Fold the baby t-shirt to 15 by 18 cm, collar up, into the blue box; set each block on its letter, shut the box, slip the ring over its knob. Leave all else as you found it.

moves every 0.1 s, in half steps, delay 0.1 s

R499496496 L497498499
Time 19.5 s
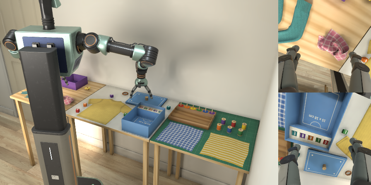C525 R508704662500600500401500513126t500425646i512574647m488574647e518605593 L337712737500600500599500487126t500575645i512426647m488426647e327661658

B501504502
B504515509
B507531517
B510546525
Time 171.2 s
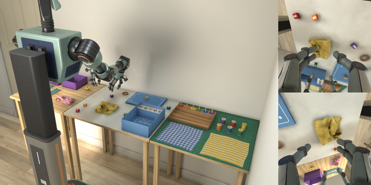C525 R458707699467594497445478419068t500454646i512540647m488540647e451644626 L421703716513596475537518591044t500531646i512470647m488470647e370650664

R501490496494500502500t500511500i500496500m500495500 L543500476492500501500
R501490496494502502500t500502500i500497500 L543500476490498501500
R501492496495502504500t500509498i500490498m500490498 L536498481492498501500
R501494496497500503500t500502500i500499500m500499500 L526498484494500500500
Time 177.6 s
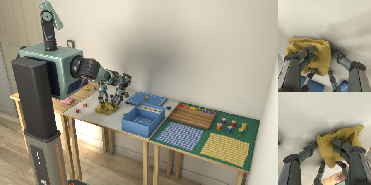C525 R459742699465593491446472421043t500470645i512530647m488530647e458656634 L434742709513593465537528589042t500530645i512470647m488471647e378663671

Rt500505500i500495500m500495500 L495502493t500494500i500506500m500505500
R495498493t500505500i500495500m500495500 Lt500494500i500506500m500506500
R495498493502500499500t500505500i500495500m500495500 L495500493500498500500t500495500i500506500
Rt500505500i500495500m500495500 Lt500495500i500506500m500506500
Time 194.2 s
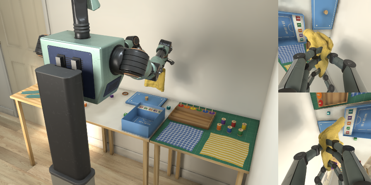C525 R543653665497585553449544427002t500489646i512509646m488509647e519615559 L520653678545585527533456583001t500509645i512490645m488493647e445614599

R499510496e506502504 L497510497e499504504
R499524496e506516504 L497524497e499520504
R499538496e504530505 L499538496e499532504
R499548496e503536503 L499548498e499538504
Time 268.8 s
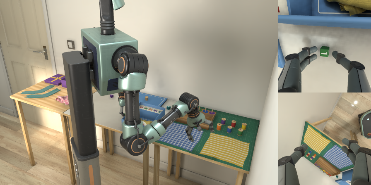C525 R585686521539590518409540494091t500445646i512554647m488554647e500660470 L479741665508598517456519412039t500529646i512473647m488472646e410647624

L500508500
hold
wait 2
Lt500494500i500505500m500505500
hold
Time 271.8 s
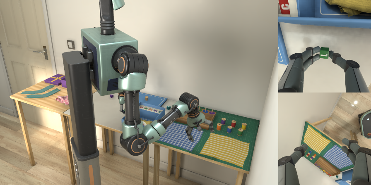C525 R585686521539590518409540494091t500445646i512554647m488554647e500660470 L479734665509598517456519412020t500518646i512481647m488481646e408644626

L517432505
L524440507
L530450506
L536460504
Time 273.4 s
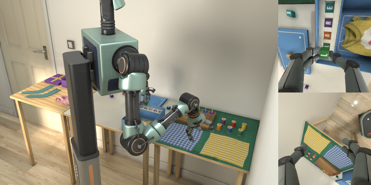C525 R585686521538590518409540494091t500445646i512554647m488554647e499660470 L517718666508598517456519412020t500518646i512481647m488481646e439657623

L498516501
L497506499
hold
hold
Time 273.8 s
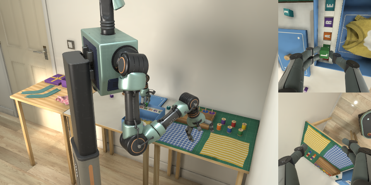C525 R585686521539590518409540494091t500445646i512554647m488554647e499660470 L517721666509598517456519412020t500518646i512481647m488481646e440658622

L499502498
L499506498
L500510500
L500510500
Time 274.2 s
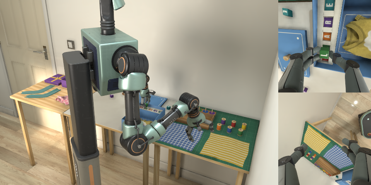C525 R585686521539590518409540494091t500445646i512554647m488554647e500660470 L517723666509598517456519412020t500518646i512481647m488481646e440658622

L500510500
L499508498
L499504498
hold
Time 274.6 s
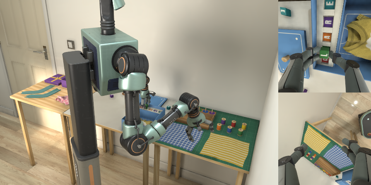C525 R585686521539590518409540494091t500445646i512554647m488554647e499660470 L517725666509598517456519412020t500518646i512481647m488481646e441658621

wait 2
L497498499500502500500
L497500499500506500500
L497500499500506500500
L497502499
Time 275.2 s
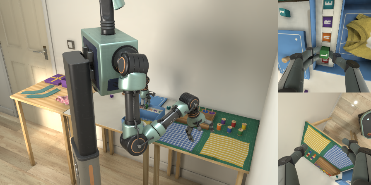C525 R585686521539590518409540494091t500445646i512554647m488554647e499660470 L517725666509598517453519414020t500518646i512481647m488481646e441658621

L497502499
L497502499
L497498499
hold
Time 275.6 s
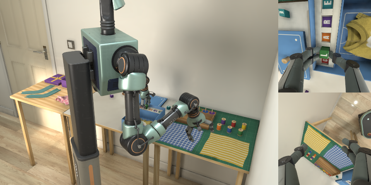C525 R585686521539590519409540494091t500445646i512554647m488554647e499660470 L517725666509598517453519414019t500517646i512481647m488481646e441658621

hold
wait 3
L500498500
L502498499
hold
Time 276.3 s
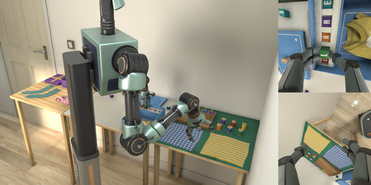C525 R585686521539590519409540494091t500445646i512554647m488554647e499660470 L517725666509598517453519414019t500517646i512481647m488481646e441658621

L501500497
L499500498
L499502498
hold
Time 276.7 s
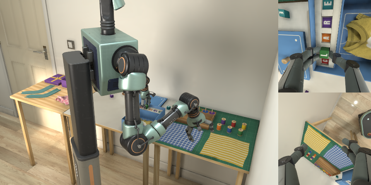C525 R585686521539590518409540494091t500445646i512554647m488554647e500660470 L517726666509598516453519414019t500517646i512481647m488481646e442658621

L499502498
L497498499
hold
hold
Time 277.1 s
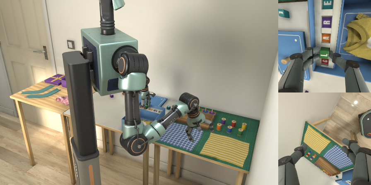C525 R585686521539590519409540494091t500445646i512554647m488554647e499660470 L517726666509598517453519414019t500517646i512481647m488481646e442658621

hold
L500498500
hold
Lt500506500i500501500m500500501
Lt500504499i500501500m500500501
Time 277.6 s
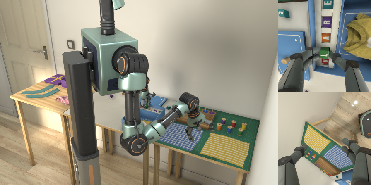C525 R585686521539590519409540494091t500445646i512554647m488554647e500660470 L517726666509598517453519414019t500518646i512481647m488481646e442658621

Lt500504498i500500501m500500499
Lt500504498i500499500m500500499
Lt500506500
Lt500503501i500500499
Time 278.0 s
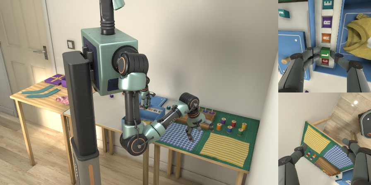C525 R585686521539590518409540494091t500445646i512554647m488554647e500660470 L517726666509598517453519414025t500523644i512482647m488482646e442658621

hold
hold
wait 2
L497496499
L497492499
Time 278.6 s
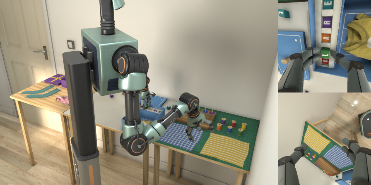C525 R585686521539590518409540494091t500445646i512554647m488554647e499660470 L518726666509598517453519414028t500526645i512482646m488482646e442658621

L497488499
L497484499
L497480499
L499474498
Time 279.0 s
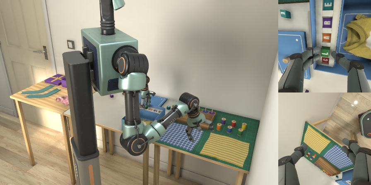C525 R585686521539590518409540494091t500445646i512554647m488554647e499660470 L517724666509598517453519414028t500526645i512482646m488482646e441658621

L499470498
L499466498
L497468499
L497470499
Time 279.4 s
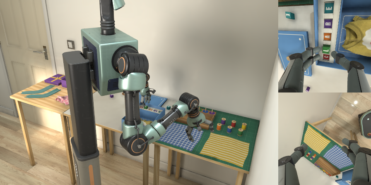C525 R585686521539590518409540494091t500445646i512554647m488554647e499660470 L517718666509598517453519414028t500526645i512482646m488482646e440658623

L497482499
hold
hold
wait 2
L487498505t500504500i500490500m500490500
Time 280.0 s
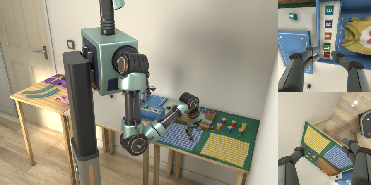C525 R585686521539590518409540494091t500445646i512554647m488554647e499660470 L517715666509598517453519414028t500526645i512482646m488482646e439657624

L472498512
L458498519502498499500
L447500523502496499500t500501500
L432502529500494500500
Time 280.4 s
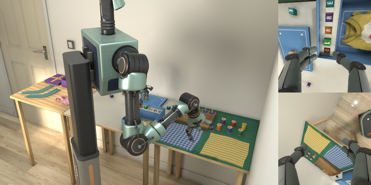C525 R585686521538590519409540494091t500445646i512554647m488554647e500660470 L512715669509598517454520413040t500530645i512472646m488472646e434655627

L420502533500494500500
L413502535500492500500
L413504535500492500500
L410506534500492500500
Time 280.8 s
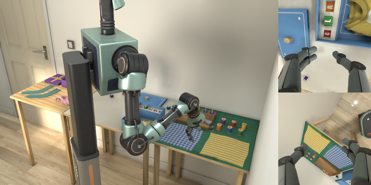C525 R585686521539590519409540494091t500445646i512554647m488554647e500660470 L495716676508598518458519411041t500530645i512472646m488472646e419645636

L412508533500490500500
L411510531500490500500
L410512532500490500500
L411516530500490500500
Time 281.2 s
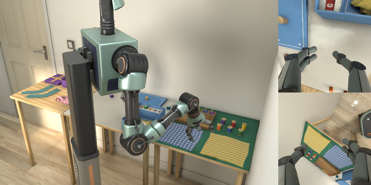C525 R585686521539590518409540494091t500445646i512554647m488554647e500660470 L477718683507598518464520409041t500530645i512472646m488472646e407628647

L411516530500492500500
L408518528500492500500
L412516527500490500500
L409518526500490500500
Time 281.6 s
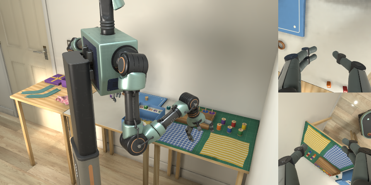C525 R585686521539590518409540494091t500445646i512554647m488554647e500660470 L459722689506598519470519407041t500530645i512472646m488472646e402611656

L409516526500490500500
L409516526500490500500
L411514523500490500500
L409514519500490500500
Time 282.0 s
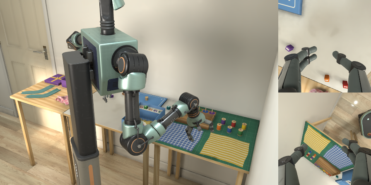C525 R585686521539590518409540494091t500445646i512554647m488554647e500660470 L440726695505598519477519405041t500530645i512472646m488472646e402602659

L409512519501490502500
L406514516501488502500
L407514514500488500500
L407514512500488500500
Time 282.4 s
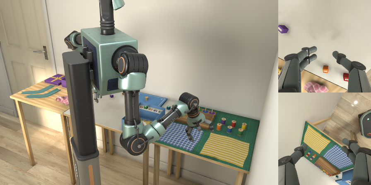C525 R585686521539590518409540494091t500445646i512554647m488554647e500660470 L424728699503598519483519403041t500530645i512472646m488472646e400601658

L413510512502490499500
L422510508502492499500
L434508504501492502500
L450506503
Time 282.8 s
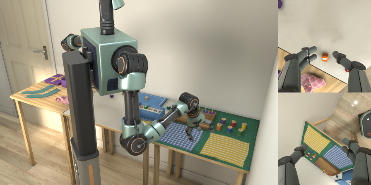C525 R585686521539590518409540494091t500445646i512554647m488554647e500660470 L404732702502598520492520402041t500530645i512472646m488472646e396604653

L465504502500496500500
L479502501
hold
hold
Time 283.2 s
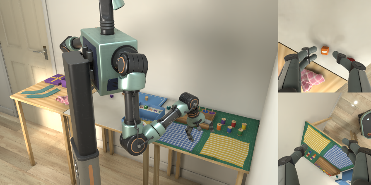C525 R585686521539590518409540494091t500445646i512554647m488554647e500660470 L398733702501598519494519402041t500530645i512472646m488472646e394607650

hold
hold
L501496497
L503496497
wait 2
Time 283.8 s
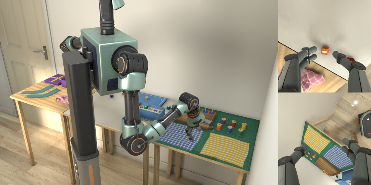C525 R585686521539590518409540494091t500445646i512554647m488554647e500660470 L398733702501598519494519402041t500530645i512472646m488472646e394607650

hold
L496502499
L490508501500498500500
L488514502500496500500
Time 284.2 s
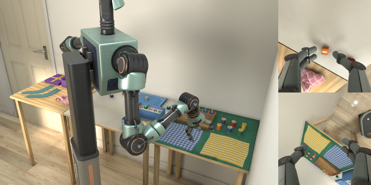C525 R585686521539590518409540494091t500445646i512554647m488554647e500660470 L398733702501598519494519402041t500530645i512472646m488472646e394607650

L489516504
L491518503500498500500
L494520500
L497520499
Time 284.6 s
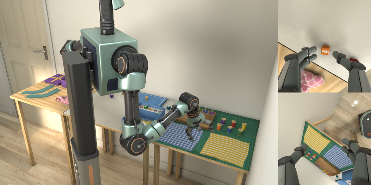C525 R585686521539590518409540494091t500445646i512554647m488554647e500660470 L395737703501598519496519402041t500530645i512472646m488472646e394614646

L500520500503498501500
L501518502
L500514500500500500500
L499506498
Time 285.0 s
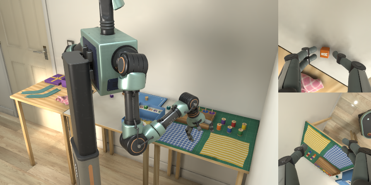C525 R585686521539590518409540494091t500445646i512554647m488554647e500660470 L395742704500598520497520402041t500530645i512472646m488472646e396620644

L499502498
hold
hold
Lt500496500i500504500m500503500
hold
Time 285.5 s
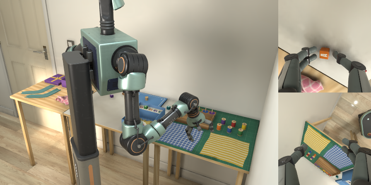C525 R585686521539590518409540494091t500445646i512554647m488554647e500660470 L395742704501598519497519402041t500530645i512472646m488472646e397622643

Lt500496500i500505500m500504500
Lt500496500i500504500m500504500
Lt500496500i500504500
Lt500496500i500504500m500503500
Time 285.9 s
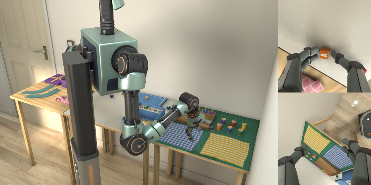C525 R585686521539590518409540494091t500445646i512554647m488554647e500660470 L395742704501598519497519402031t500524645i512477646m488476646e397622643

Lt500496500i500504500m500503500
Lt500496500i500504500m500503500
Lt500496500i500504500m500503500
Lt500501500i500499500m500503501
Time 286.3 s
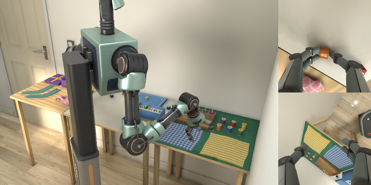C525 R585686521539590518409540494091t500445646i512554647m488554647e500660470 L395742704501598519497519402023t500520645i512481647m488479646e397622643

Lt500501500i500499500m500500501
Lt500496499i500504499m500501500
Lt500491497i500507498m500504498
Lt500488496i500509497m500507497
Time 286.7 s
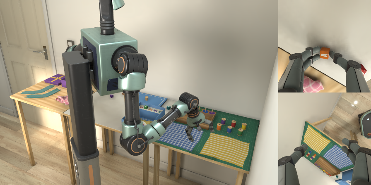C525 R585686521539590518409540494091t500445646i512554647m488554647e500660470 L395742704501598519497519402022t500520645i512481647m488480647e397622643

hold
Li500509497m500507498
hold
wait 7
L500484500
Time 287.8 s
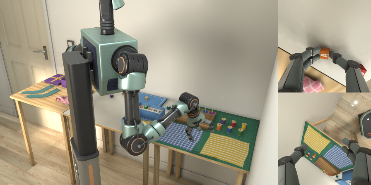C525 R585686521539590518409540494091t500445646i512554647m488554647e500660470 L395742704501598519497519402020t500518645i512482646m488481646e397622643

L501472497
L503466497
L508466493
L514468493500504500500
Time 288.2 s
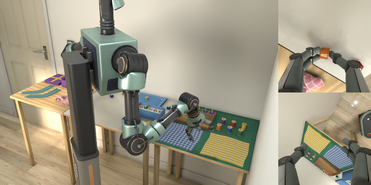C525 R585686521539590518409540494091t500445646i512554647m488554647e500660470 L396738704501598519496520402020t500518645i512482646m488481646e395616645

L525472491500506500500
L543474489500508500500
L561476487500510500500
L579478483500512500500
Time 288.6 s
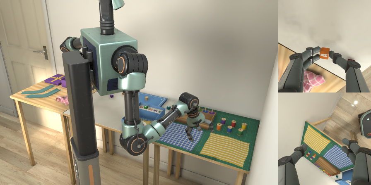C525 R585686521539590518409540494091t500445646i512554647m488554647e500660470 L401733702501598520493520402020t500518645i512482646m488481646e394607650

L591480482500512500500
L597482480500510500500
L597482480500510500500
L592480478499510498500
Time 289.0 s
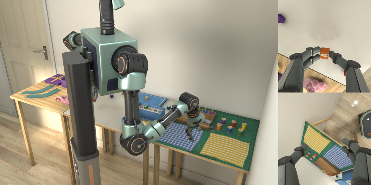C525 R585686521539590518409540494091t500445646i512554647m488554647e500660470 L418729699502598519485520403020t500518645i512482646m488481646e399601657

L583480477499510498500
L579480476500508500500
L577478477502508499500
L575476478502508499500
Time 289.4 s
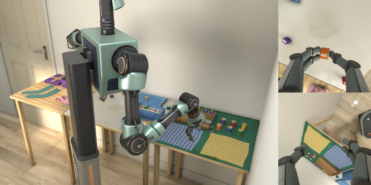C525 R585686521539590518409540494091t500445646i512554647m488554647e500660470 L436726695504598519478519404020t500518645i512482646m488481646e403598661

L579476476500508500500
L579476476500508500500
L576478475499508498500
L575478473499510498500
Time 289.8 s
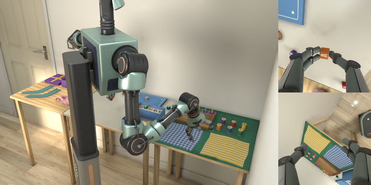C525 R585686521539590518409540494091t500445646i512554647m488554647e500660470 L452721691505598519473520406020t500518645i512482646m488481646e405601661

L575478473500508500500
L575480473500508500500
L577482471500508500500m500505498
L576484469500510500500
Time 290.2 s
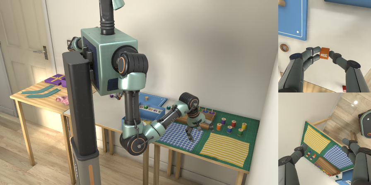C525 R585686521539590518409540494091t500445646i512554647m488554647e500660470 L468717686506598519467520408020t500518645i512482646m488481646e404612656

L576486469502508499500
L576490469502508499500
L573492468500508500500
L573494468500508500500
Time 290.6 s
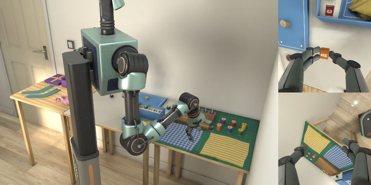C525 R585686521539590518409540494091t500445646i512554647m488554647e500660470 L484715680507598518462520410020t500518645i512482646m488481646e408630647

L573496466502506499500
L574498463502504499500
L575500461500504500500
L576500462500504500500
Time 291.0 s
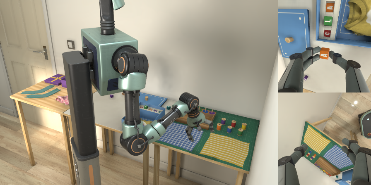C525 R585686521539590518409540494091t500445646i512554647m488554647e500660470 L498714674508598518458520412020t500518645i512482646m488481646e421647635

L576500462500504500500
L572500464500504500500
L563504467500504500500
L554512472
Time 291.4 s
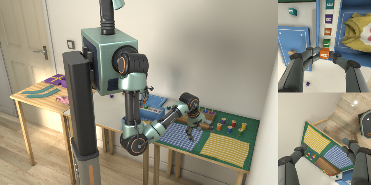C525 R585686521539590518409540494091t500445646i512554647m488554647e500660470 L515715666508598518455519413020t500518645i512482646m488481646e437657624

L547520477501502497500
L531528487
L516532492
L504532499
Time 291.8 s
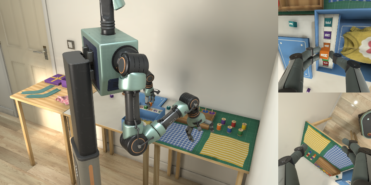C525 R585686521539590518409540494091t500445646i512554647m488554647e499660470 L526719661509598518454520414020t500518645i512482646m488481646e448660617

L497526499500500500500
L497514499
L497504499
hold
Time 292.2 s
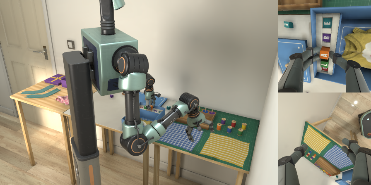C525 R585686521539590518409540494091t500445646i512554647m488554647e499660470 L526724661509598518454520414020t500518645i512482646m488481646e450660615

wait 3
L498498501
L496498501
Li500509497m500505499
hold
